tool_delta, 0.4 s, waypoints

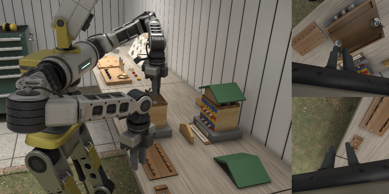R -15 534 695, 0 100 0, 60 0 80, 26. L 50 456 1073, 0 100 1, 49 -1 87, 14. Base. Camera 666, 1 41 91, 100 -1 0

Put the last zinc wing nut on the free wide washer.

R500500500500500500500 L503491501501500492495 B500500500
